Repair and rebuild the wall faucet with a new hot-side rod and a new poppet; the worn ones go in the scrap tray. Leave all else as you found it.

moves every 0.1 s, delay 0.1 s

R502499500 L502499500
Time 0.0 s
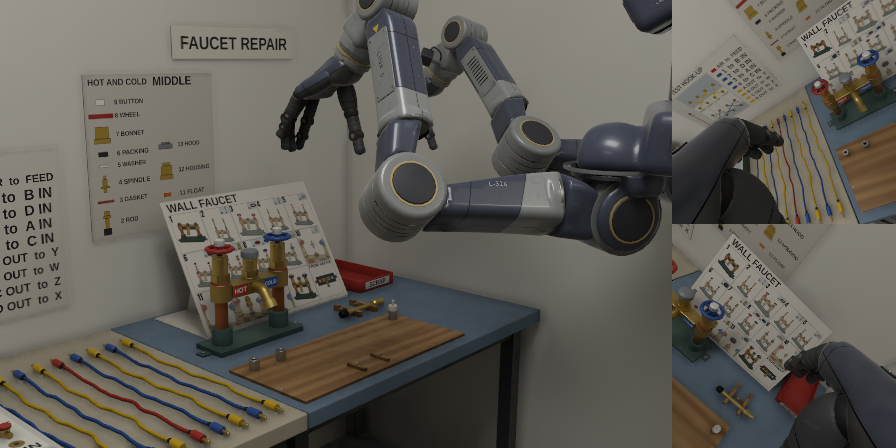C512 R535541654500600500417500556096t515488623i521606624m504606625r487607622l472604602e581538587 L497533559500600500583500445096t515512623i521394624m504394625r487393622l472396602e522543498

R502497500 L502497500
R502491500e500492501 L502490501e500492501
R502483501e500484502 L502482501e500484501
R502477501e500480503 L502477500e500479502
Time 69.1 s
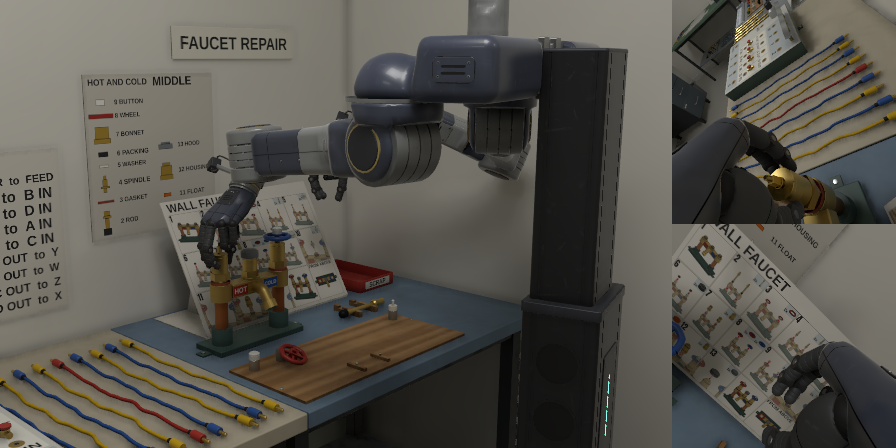C512 R495572679500600500416500554030t515524624i524569626m506569625r490540566l479539560e589551677 L443594623499600500564501577028t514475624i524433626m506433626r490457556l478458551e465537567

L500500498500546499500t500504500i500496500m500497500
L501500498499549499500t500504500i500496500m500496500r500501502l500501501e474492465
L502500498500550500500r500502506l501503503
L502500498500549500500t501500500r500502504l500501504e477493457
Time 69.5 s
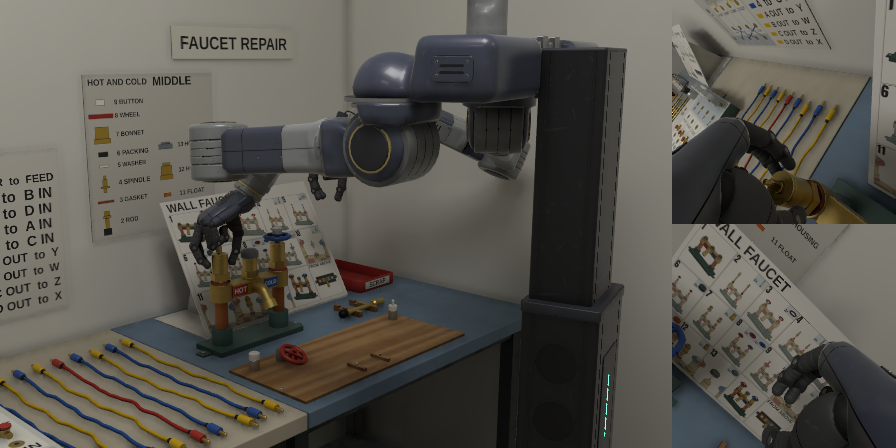C512 R495572678500600500416500554030t515524624i524569626m506569625r490540566l479539560e589551676 L443595623499600500599501515036t514480624i524428626m506429626r490458558l478459552e453534551

L501500498500549499500r500502506l500501503e480492456
L501499498500549499500r500501505
L501499498500549499500r500501505l501502503e487496456
L501499499501548499500r500500502
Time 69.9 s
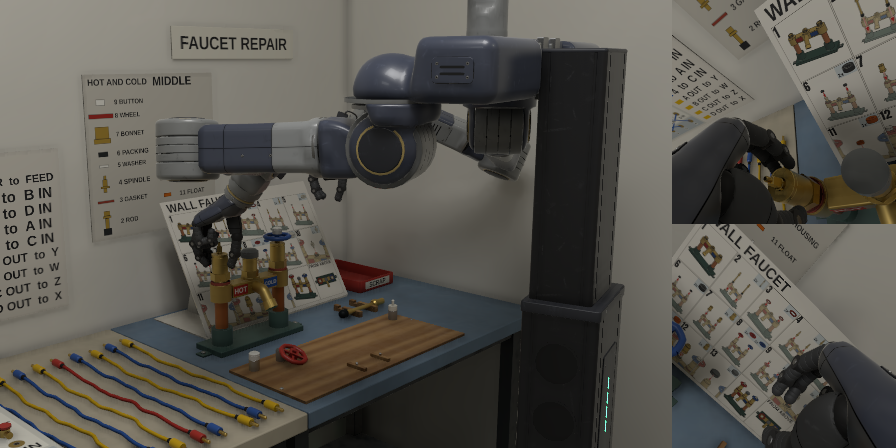C512 R495572678500600500416500554030t515524624i524569626m506569625r490540566l479539560e589551677 L443595623500600499588500452036t515479624i524428626m506428626r490460564l478460555e447532537

L500499499501545500500r500500501l501501503e494499465
L500499499501541499500e496494475
L499499499501537499500
L499498500501535499500l500499501
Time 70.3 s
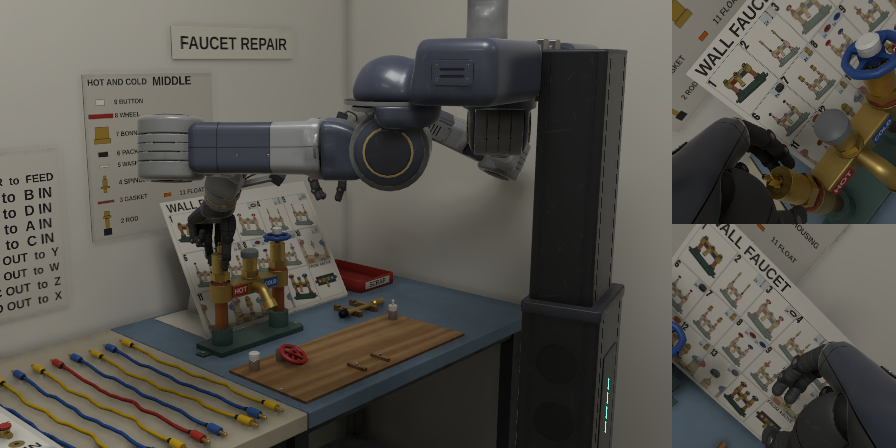C512 R495572678500600500416500554030t515524624i524569626m506569625r490540566l479539560e589552677 L443595623499600499534500406036t515479624i524428626m506428626r490460566l479462558e445531521

L499498500501534499500
L500499499501535500500e502521502
L501500499501536500500
L501500499500538500500
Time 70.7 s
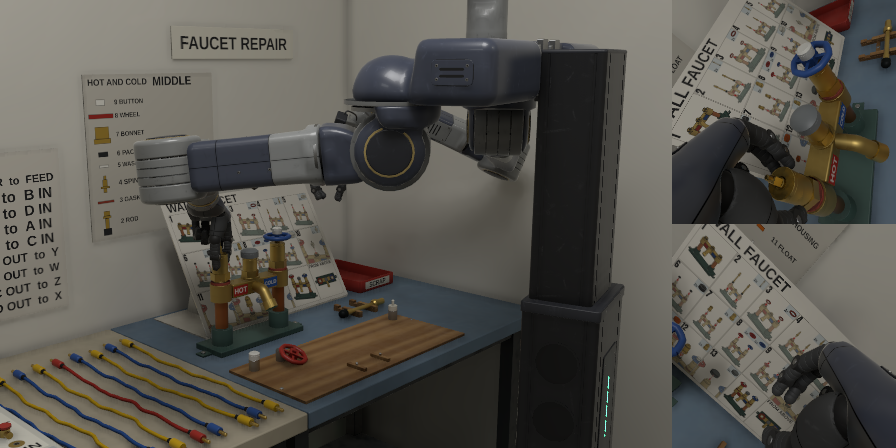C512 R495572678500600500416500554030t515524624i524569626m506569625r490540566l479539560e589551677 L443594623500600500482500402036t515479624i524428626m506428626r490460566l479461559e445539521

L500500499500543500500
L500499499500546500500
L501500499500546501500
L501500499500542501500
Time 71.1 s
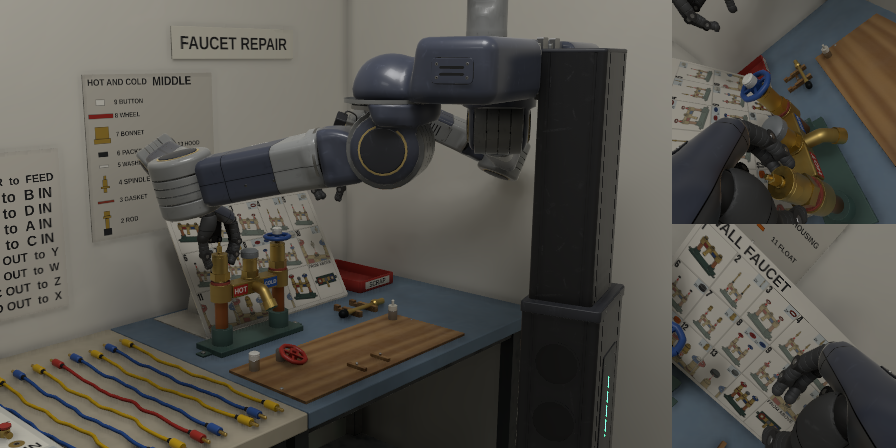C512 R495572678500600500416500554030t515524624i524569626m506569625r490540566l479539560e589551677 L443595623500600500426500433036t515479624i524428626m506428626r490460566l479461559e449543537

L502499499500525500500
L501498498500508500500
L500499497500501501500
hold
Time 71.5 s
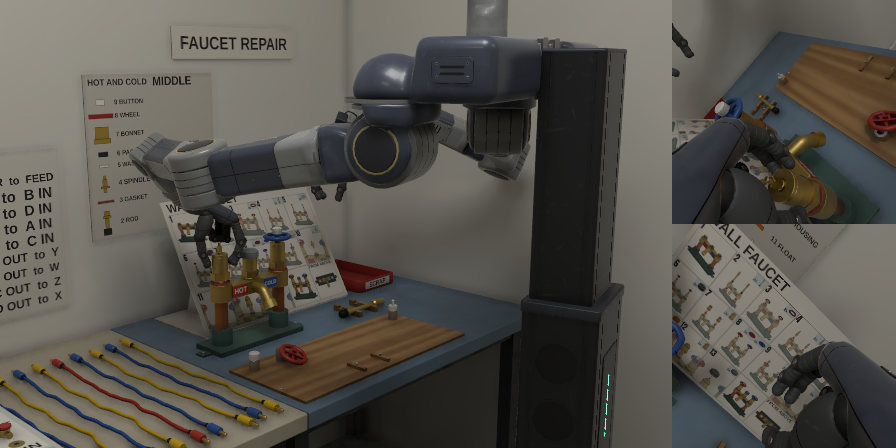C512 R495572679500600500416500554030t515524624i524569626m506569625r490540566l479539560e589551677 L443595623501600500413501451036t515479624i524428626m506428626r490460566l479461559e451542545

hold
hold
Lt500499500i500502500m500502500
Lt500495500i500506500m500506500
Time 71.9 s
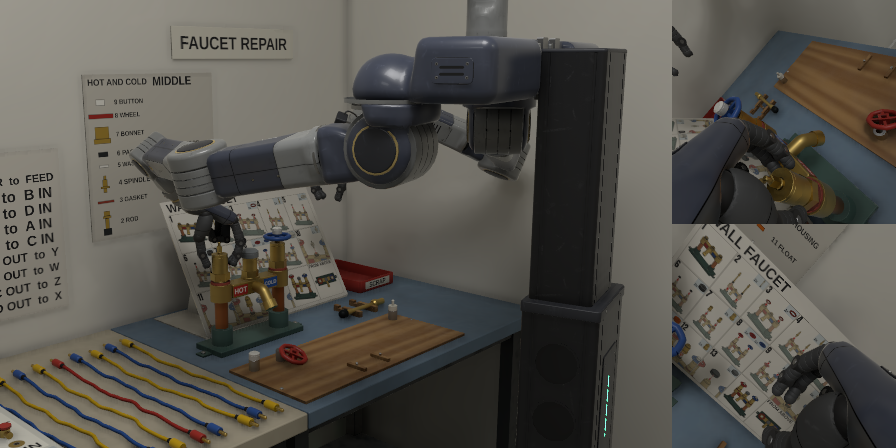C512 R495572678500600500416500554030t515524624i524569626m506569625r490540566l479539560e589551677 L443595623500600500413500451036t515479624i524428626m506428626r490460566l479461559e451542545

L500499498500499500500
L500499498500500500500t500496500i500506500m500506500
L500499498500502500500t500496500i500502499m500501499
L500499498500501500500t500493499i499505499m500505498r500500499
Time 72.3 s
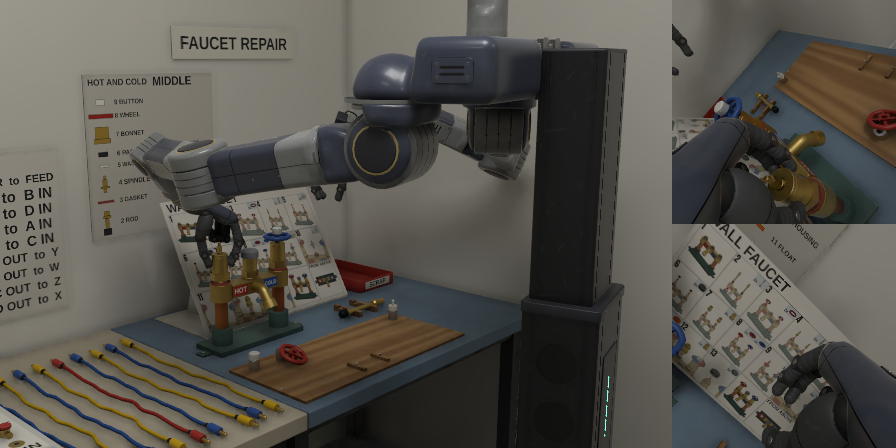C512 R495572678500600500416500554030t515524624i524569626m506569625r490540566l479539560e589551677 L443595623500600500413500451027t515475624i524433626m506433626r490460566l479461559e451542545

L500500498500496500500t501485496i499509497m500509496r500500497l500500498
L500500498500479500500t502478493i498513496m499512495l501500497e491503474
L500499498501462500500r500500497
L500499498501454500500t502478493i498513497m499512496r500500497l501499497e488505450
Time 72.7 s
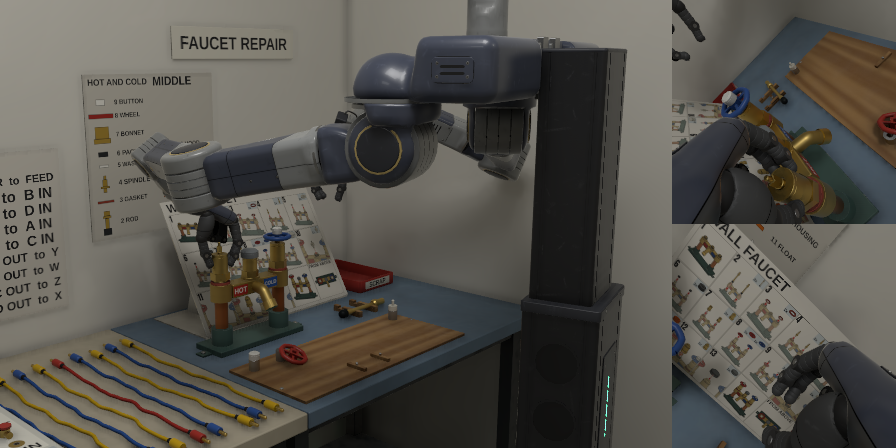C512 R495572679500600500416500554030t515524624i524569626m506569625r490540566l479539560e589551677 L443595623500600499424500435023t515473624i524434625m506434625r490460563l479461557e450542540

L500499498501453500500r500500497
L500498499500455500500i498513496r500500497l500500498e493487468
L500499499500459500500r500499497l500500498
L500499498501462500500
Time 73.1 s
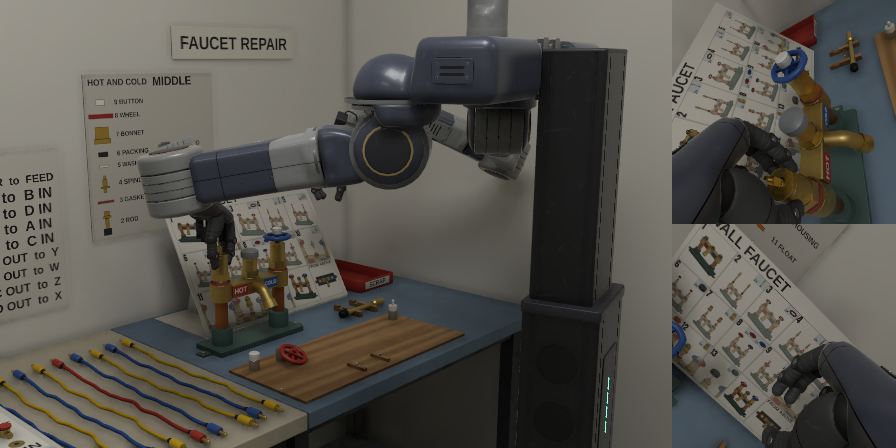C512 R495572678500600500416500554030t515524624i524569626m506569625r490540566l479539560e589551677 L443595623500600499482500402023t515473624i524434626m506435625r490460560l479460554e446541522

L500499498501464500500r500499498l500499498e498483496
L500499498500464500500
L501499498500464500500
L501499499500463500500r499499499l500499499
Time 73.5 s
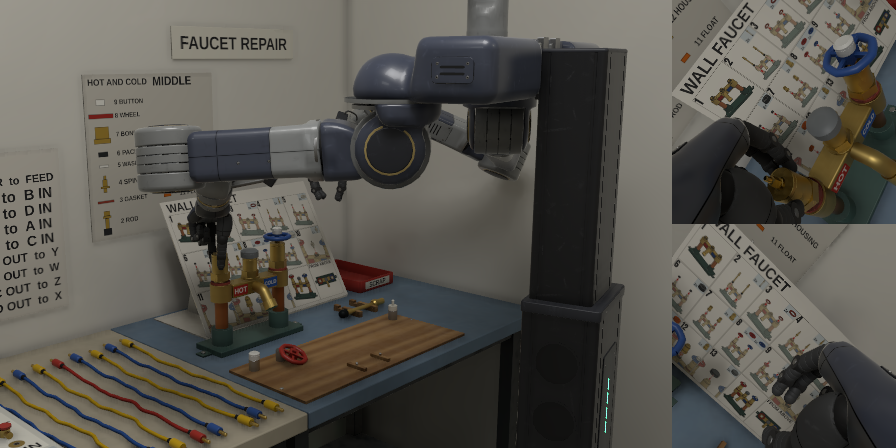C512 R495572678500600500416500554030t515524624i524569626m506569625r490540566l479539560e589551677 L443595623500600500535500406023t515473624i524434625m506435626r490459557l479459552e445533520

L500499499500459500500
L500499499500454500500e506499536
L500499499500449500500r500499499
L500499499500446500500e514501549
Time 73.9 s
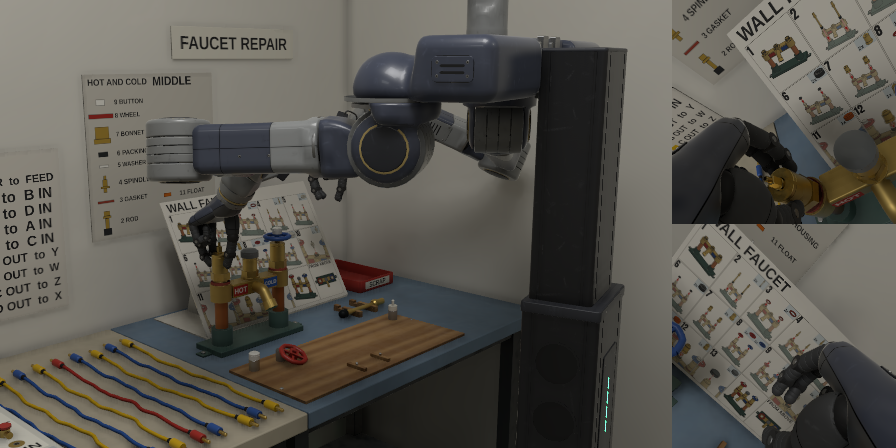C512 R495572678500600500416500554030t515524624i524569626m506569625r490540566l479539560e589550676 L443595623500600500589500454023t515473624i524435625m505435625r490458556l478458551e447532535

L500499499500445500500
L500499499500444500500
L500499498499444500500e528507550
L500499498499445500500
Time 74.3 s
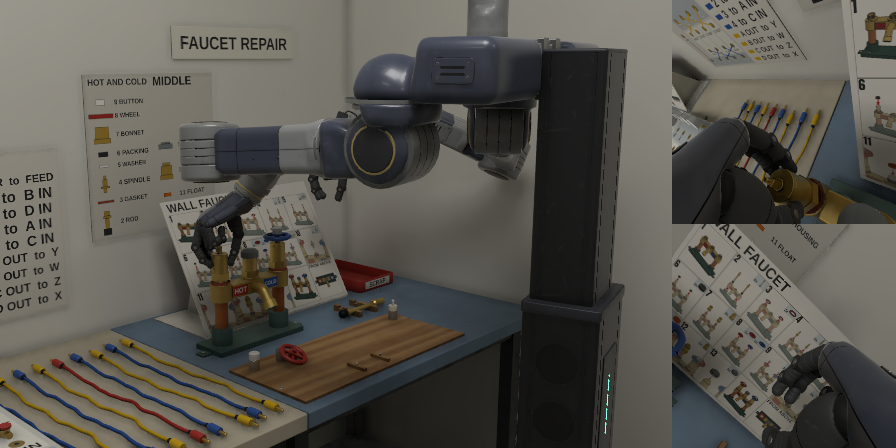C512 R495572678500600500416500554030t515524624i524569626m506569625r490540566l479539560e589551677 L443595623500600500597500525023t514474624i524435625m505435625r490458556l478458551e453535550

L500499498500450500500
L500499498500455500500
L500499498500462500500
L501499498500478500500t505477493i498511497r500499500
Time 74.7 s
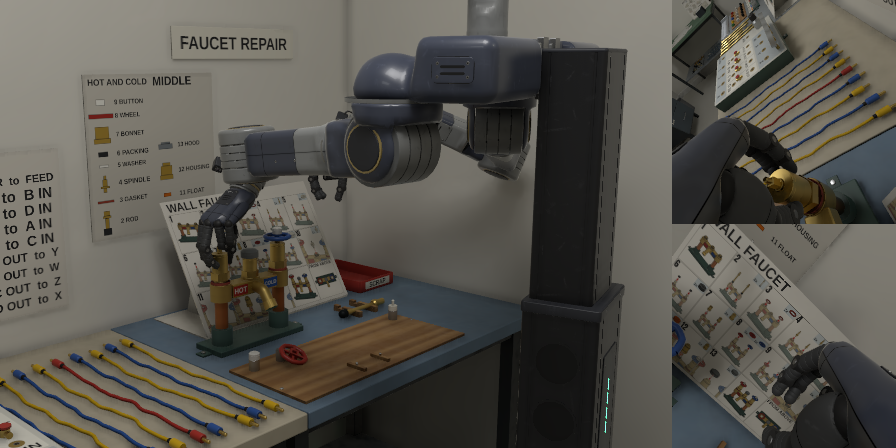C512 R495572678500600500416500554030t515524624i524569626m506569625r490540566l479539560e589551677 L443595623500600499550501586023t513474624i524435625m505435625r490458556l478458551e469538570

hold
hold
hold
hold
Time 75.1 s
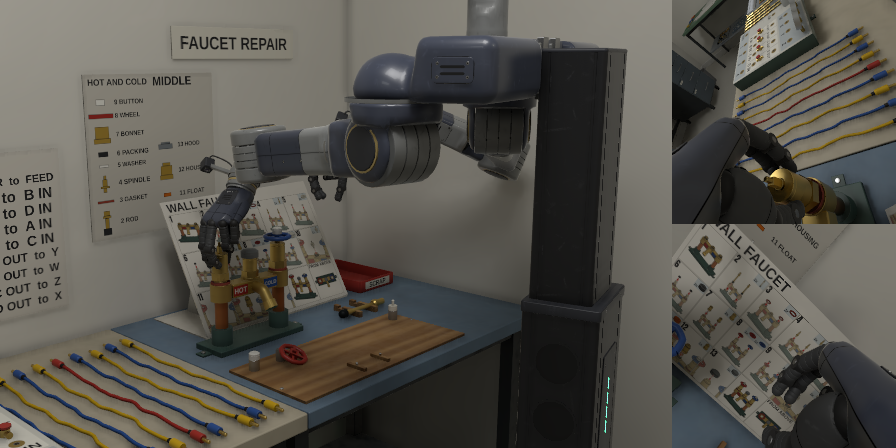C512 R495572678500600500416500554030t515524624i524569626m506569625r490540566l479539560e589551677 L443595623500600499545501589023t515474624i524435625m505435625r490457556l478458551e470538572

hold
L500498498
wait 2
L500498498500499500500t502483495i499509497m500507497
L500498498500501500500t501495499i500502499m500502499
L500498498501515500500t500501500i500499500m500499500e487497489
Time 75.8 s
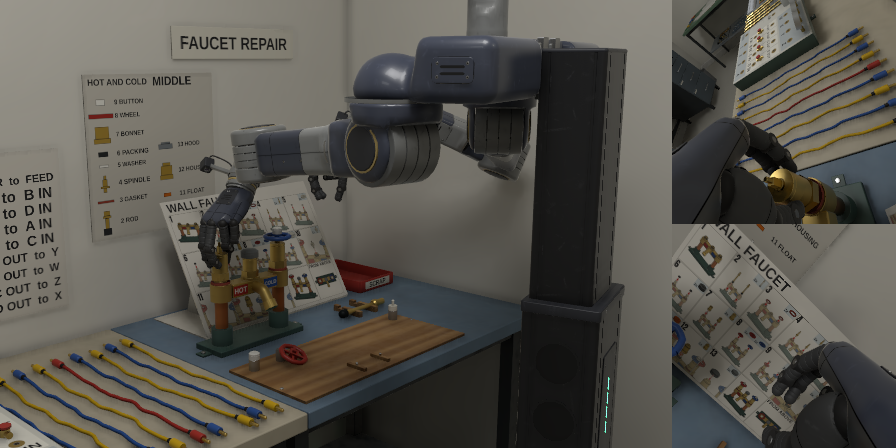C512 R495572678500600500416500554030t515524624i524569626m506569625r490540566l479539560e589551677 L443594623500600499545501589024t515474624i524435625m505435626r490457556l478458551e470538572

L500498498501531500500t500502500i500498500m500498500
L500499497500541500500t500503500i500497500m500497500
L501499498500546500500t500504500i500495500m500495500e473493468
L501500498500549500500t500504500i500495500m500495500r500500503l500500503
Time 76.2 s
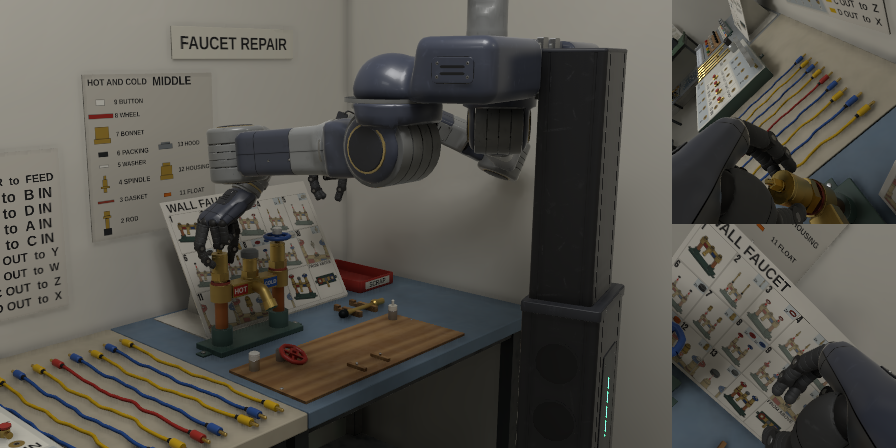C512 R495572678500600500416500554030t515524624i524569626m506569625r490540566l479539560e589551677 L443594623500600500581500558030t515477625i524432625m505432626r490457556l478458551e462537563

L501500498500550500500t500502500m501497500r500502506l500501503e475490461
L501500498500549500500t500499500i500499500r500504505l501502506
L501499498500549500500r500502505l500501503
L501499499500549499500t500499500r500501504l500500503e484496456
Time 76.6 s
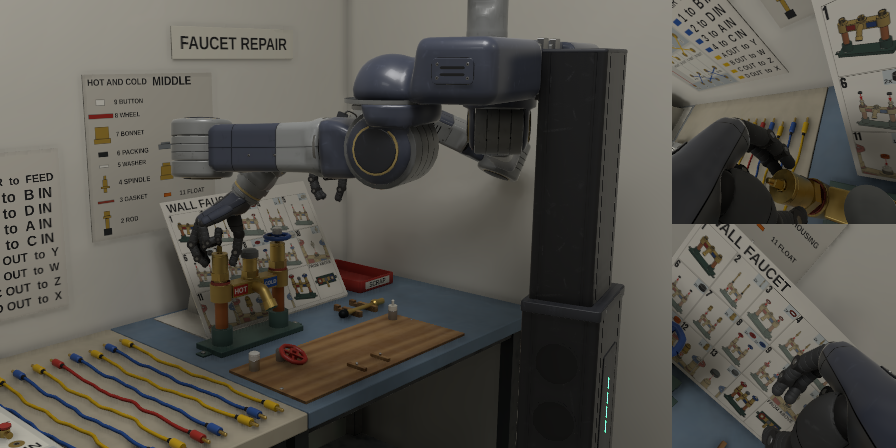C512 R495572678500600500416500554030t515524624i524569626m506569625r490540566l479539560e589551677 L443594623499600499598501478036t515479625i524428625m506428626r490460562l478460556e449532541

L501499499500549499500r500499503l500500502
L501499498501548499500r500500502e491499459
L500499499501545499500e494497465
L500499499501541500500l501501501e497496476
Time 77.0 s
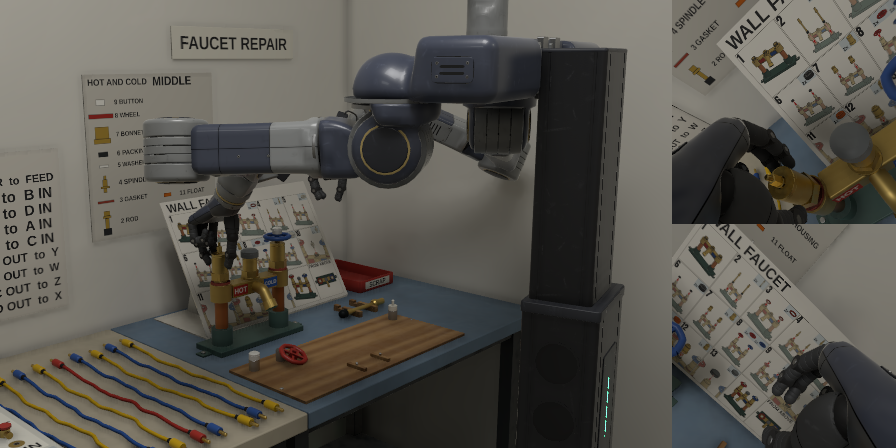C512 R495572678500600500416500554030t515524624i524569626m506569625r490540566l479539560e589551677 L443594623500600499559499419036t515479624i524428625m506428626r490460566l478460558e445531524

L499499499501537500500
L499499499501535499500
L499499500501534499500
L500499500501535500500
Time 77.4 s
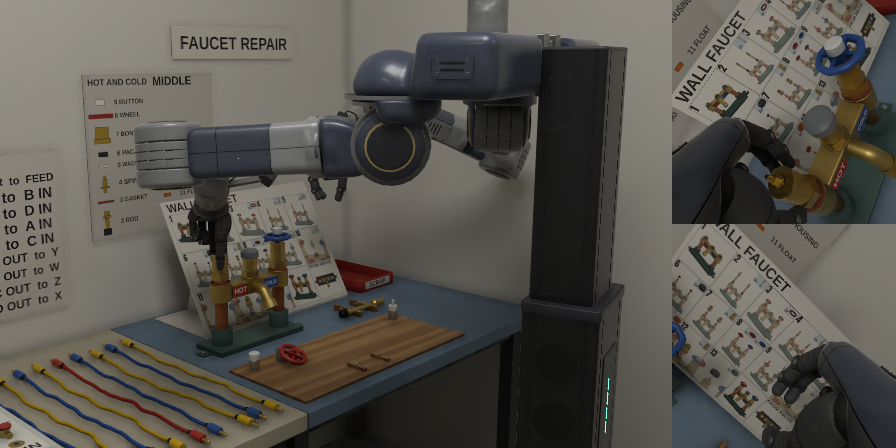C512 R495572678500600500416500554030t515524624i524569626m506569625r490540566l479539560e590551676 L443594623500600500515500401036t515479624i524428625m506428626r490460566l479461559e445532519

L501500499500536500500
L501500499500538500500
L500500499500543500500
L501500499500547500500
